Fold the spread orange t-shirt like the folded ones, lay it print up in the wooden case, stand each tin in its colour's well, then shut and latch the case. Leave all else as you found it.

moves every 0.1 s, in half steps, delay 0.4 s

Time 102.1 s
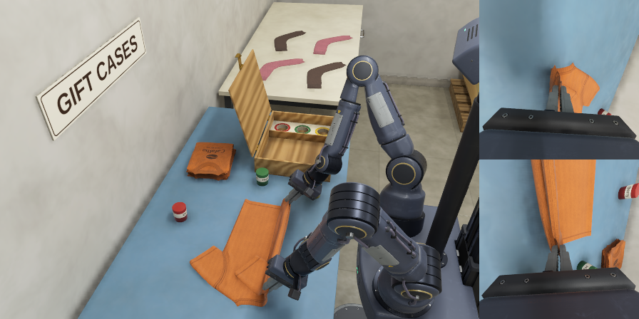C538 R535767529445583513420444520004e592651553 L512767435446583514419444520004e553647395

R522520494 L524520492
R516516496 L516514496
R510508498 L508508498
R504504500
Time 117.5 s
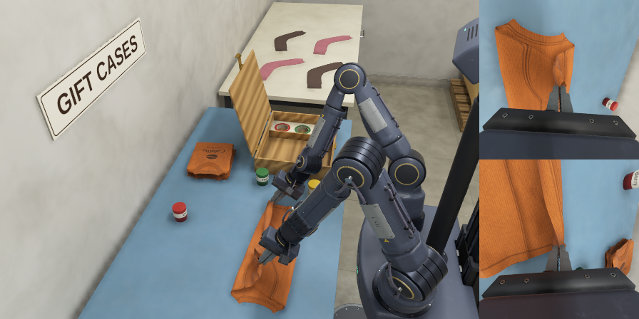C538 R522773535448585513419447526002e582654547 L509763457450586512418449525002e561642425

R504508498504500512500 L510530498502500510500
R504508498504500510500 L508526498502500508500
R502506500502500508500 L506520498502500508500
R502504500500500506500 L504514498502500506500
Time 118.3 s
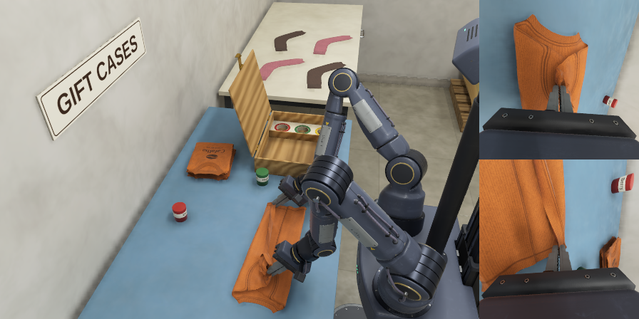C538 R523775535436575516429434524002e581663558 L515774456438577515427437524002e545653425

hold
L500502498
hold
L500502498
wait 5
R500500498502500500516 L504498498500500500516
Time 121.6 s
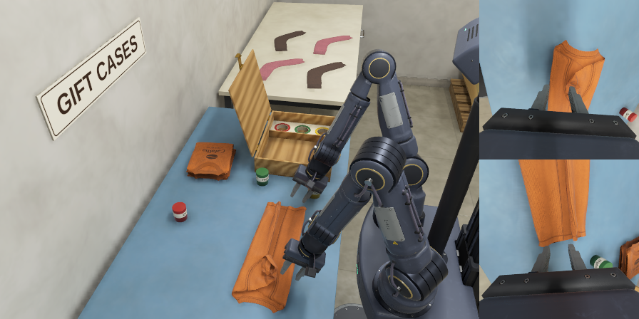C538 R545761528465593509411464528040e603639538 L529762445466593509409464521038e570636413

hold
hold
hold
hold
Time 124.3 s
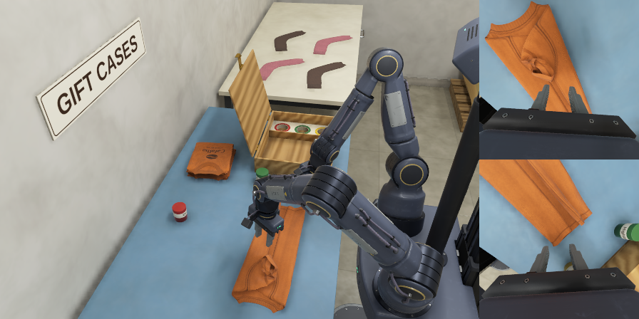C538 R549760526476597507445480581040e603638537 L510756477495600505437493578038e543654417

R500506496492528500500 L505502552496530492500
R502506496492528500500 L509504552496530494500
R502506496494528500500 L511506554498530496500
R500508496494526498500 L513510554502530496500
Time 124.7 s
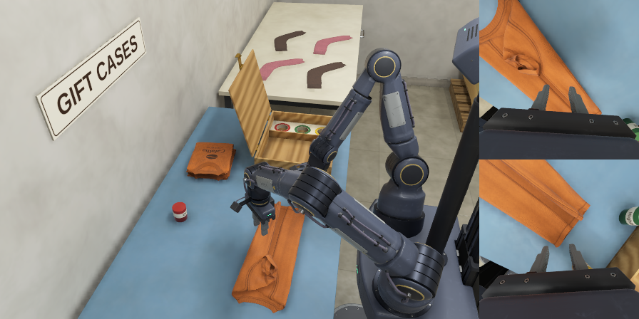C538 R549761526478597506463486592040e602639537 L509756489503600501456500590038e537662426

R498510496494526498500 L513516556504530496500
R498514496494528498500 L513522558502530496500
R494516496494528498500 L515526560502530496500
R492518496494528498500 L515530560502530496500
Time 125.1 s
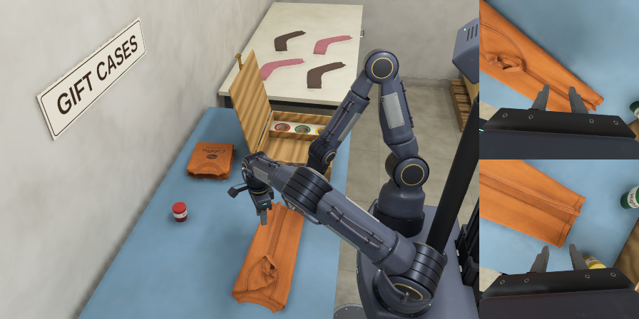C538 R548762525480598505482491598040e599639536 L511757501507600498478503597038e535669435

R490522494494528498500 L517534564502532496500
R488522494494526498500 L517534564502530496500
R488522496494526498500 L517534560504528496500
R490520498496522498500 L515530552504524496500
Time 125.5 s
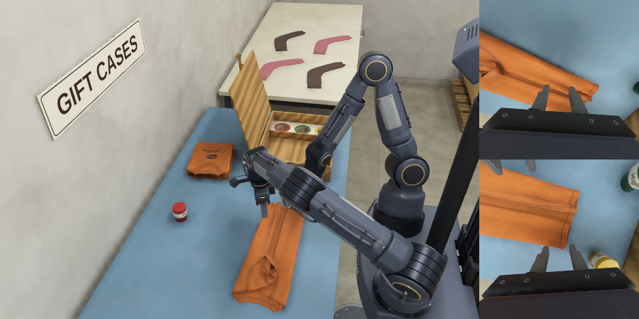C538 R547766524483598505504496600040e594640534 L513763514510599498501502600038e534678447

R492518496498518498500 L513524542502520498500
R496512496498512498500 L509518532500514498500
R498506496498506500500 L506510514500506500500
hold
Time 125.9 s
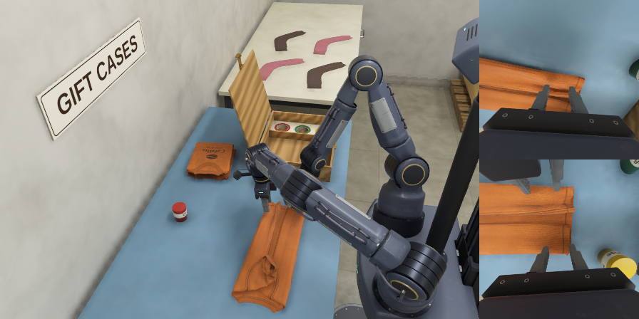C538 R545770524486599503521500598040e589642533 L516769526513599497520500598038e536687456

R502500498
hold
hold
hold
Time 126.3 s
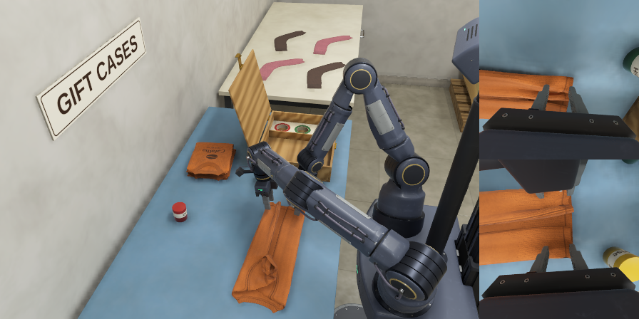C538 R543772523487599503529501596040e585644532 L518772531514599496529500596038e539695464

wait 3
R502508500 L502506498
R502516498 L502514498502500500500
R500520498 L502518498
R500518498 L502516498
R500518498 L502516500
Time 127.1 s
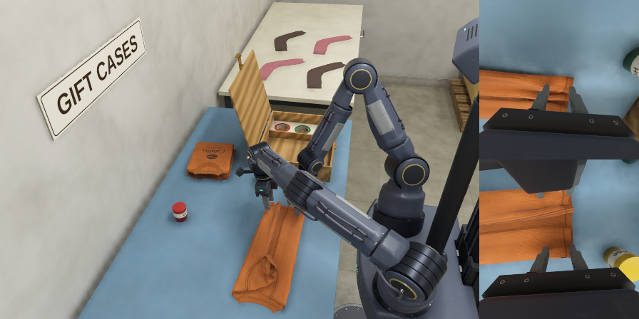C538 R544772523487599503528501596040e585644532 L518772531513599496528500596038e539695463

R500516498 L502516500
R502512500 L502510498
R502504500 L502504498
hold
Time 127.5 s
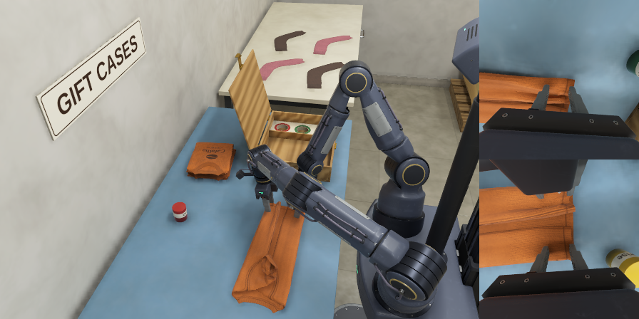C538 R543776523487599503528501596040e581646530 L518776531514599497528499596038e538696463

hold
hold
hold
L502502500
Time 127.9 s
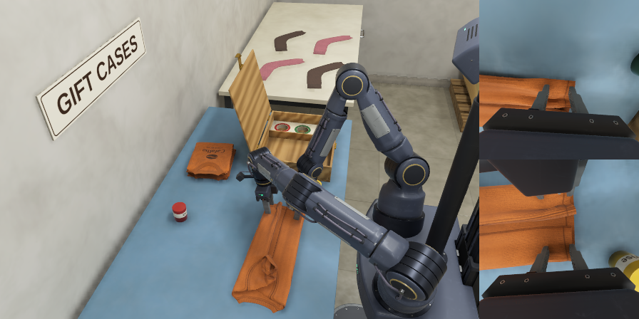C538 R543777523487599503528501596040e579647529 L518777531514599497528499596038e538697463

R502504498 L502504498
L502508498
R502504500 L502508498
R502506500 L502508500
L502508498
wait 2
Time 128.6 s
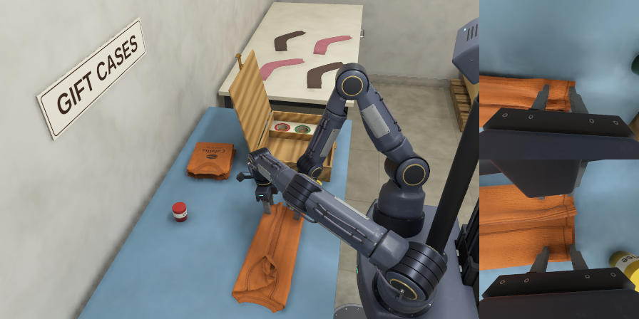C538 R543778523487599503528501596040e579647529 L518778531514599497528499596038e538697463

R500504498500500500494 L502506498500500500497
L502506496
R500506496500500500490 L502508494500500500490
R500506494500500500490 L502508494500502500495
R500504492500500502490 L502506494500502500497
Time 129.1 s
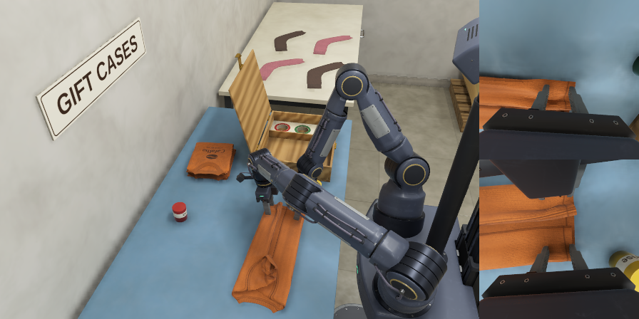C538 R543778523487599503528501596040e579647529 L518778531513599497528499596038e538697463

R500506494500500502497 L500506494
R500506494500500500490 L500506492500500498494
R500506494500500500490 L500508492
R500506492 L500508492500500500496
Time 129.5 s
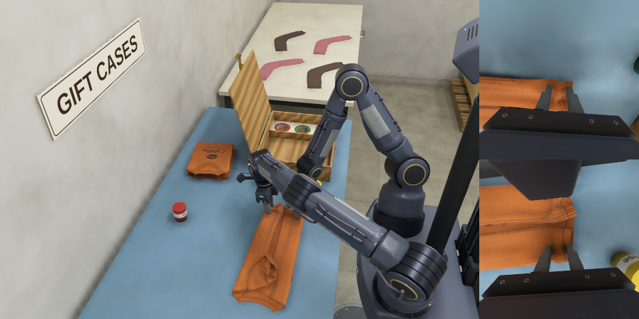C538 R543778522486599503528501596031e579647528 L518779530513599497529499596029e538697463

R500506494500500500497 L500506492
R500506494500500500494 L500506492498500500495
R500506492
R500506492498500500490 L500508492500500500493
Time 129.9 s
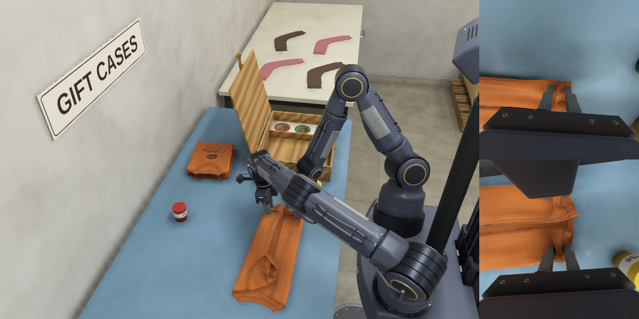C538 R543778521486599504528500596021e578647527 L518779529513599498529498596019e537696462

R498506490498500500492 L500508488500498500493
R498506488500500500494 L500506488
L500506490500500500495
hold
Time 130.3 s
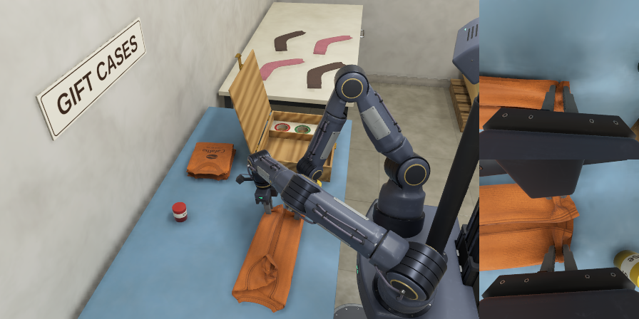C538 R543778520487599504528500596012e578647526 L518779528513599497529499596006e537696461

hold
L500508498
hold
hold
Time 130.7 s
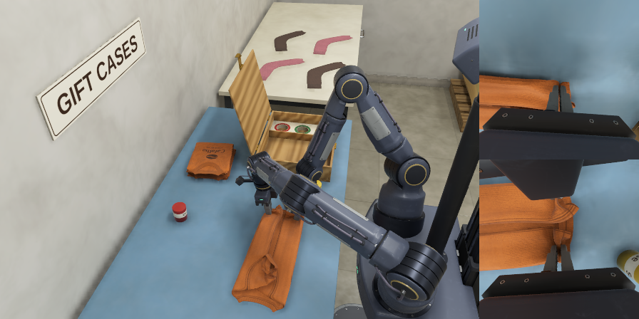C538 R542778519487599504528500596007e577647525 L517779527513599498528498596003e536694459

hold
R502498498 L502500496
R500490496502502500500 L500490496500500498500
R500478496504502500500 L500478496502500498500
R500470494506500498500 L500468494504500498500
R500464492506500498500 L500462492506500498500
R498460488508500498500 L498460488508500498500
R498460484508502498500 L496458484508500498500
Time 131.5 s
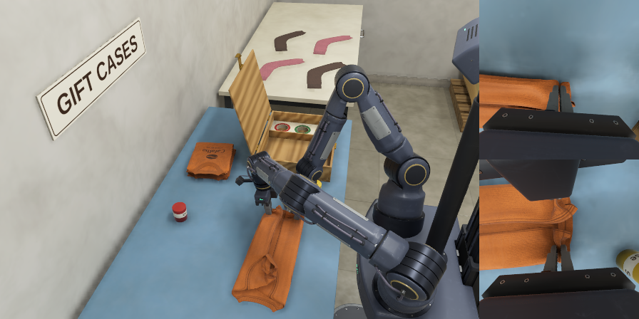C538 R542776518487599505529499596007e580646525 L517777527514599498528498596003e536693458

R496462480508502498500 L496460480508500498500
R494462478508500498500 L494460478508500498500
R494464474508500498500 L494462474508500498500
R494464470508500498500 L494464470506498498500
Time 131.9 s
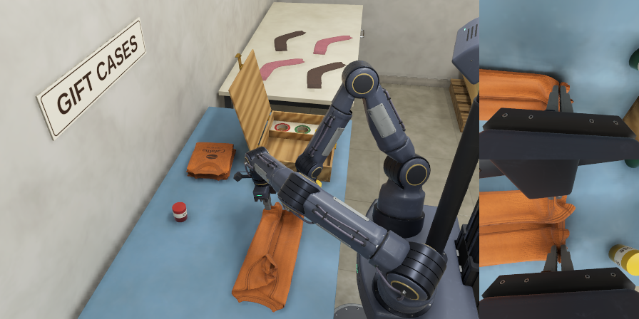C538 R542768517488599510529494596007e586641523 L517769525515599503528493596003e534687452

R493466468508500498500 L495466468506498498500
R493470468506500498500 L493468468508500498500
R491472466506502498500 L491470464508500498500
R491474462508502498500 L491472460508500496500
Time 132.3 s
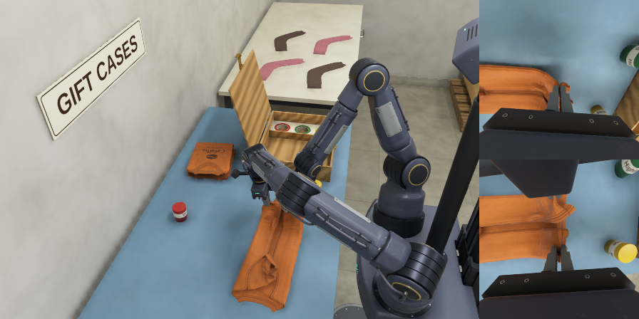C538 R541761513489598515529489595007e589639520 L515761520516598508528488595003e532681446

R491474458508500498500 L489472458508500496500
R489476456508500498500 L489476456508500498500
R489480456508500498500 L489478454508500498500
R489484454508500498500 L489480452506500498500
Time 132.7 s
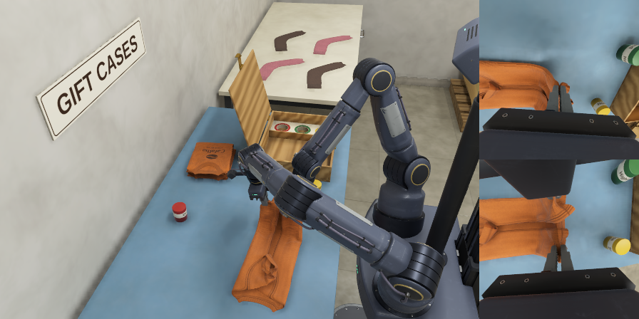C538 R538753506491598520530484594007e591638516 L514754513518598513527482595003e531675436

R489486454508502498500 L489484452506498498500
R489488452508502498500 L489486452508500498500
R489490452508500498500 L487490450508500498500
R489492452506500500500 L487492450508500498500
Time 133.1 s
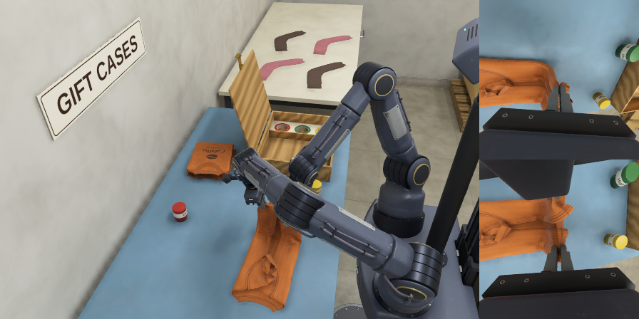C538 R535747495493596527529476593007e589638508 L510747502520596520526475593003e530670421

R487496450506500500500 L487494450508500498500
R487500450508500498500 L487498448506500498500
R487502450508500498500 L487502448506498498500
R489504452508500498500 L487504450508498498500
